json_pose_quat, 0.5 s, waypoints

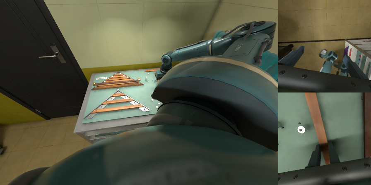R 262 -552 30, 0 0 -100, -68 -73 0, 20. L 302 435 238, 1 0 -100, 52 -85 0, 110. Base. Head -51 48. Camera 79 -61 502, 42 -52 -75, -78 -63 0
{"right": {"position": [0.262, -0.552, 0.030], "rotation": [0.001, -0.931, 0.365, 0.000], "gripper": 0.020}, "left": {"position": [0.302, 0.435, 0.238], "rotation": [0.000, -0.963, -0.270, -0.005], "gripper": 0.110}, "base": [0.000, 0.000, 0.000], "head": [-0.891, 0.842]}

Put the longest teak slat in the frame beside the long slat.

{"right": {"position": [0.275, -0.500, 0.096], "rotation": [0.000, -0.897, 0.442, -0.002], "gripper": 0.000}, "left": {"position": [0.302, 0.435, 0.237]}}
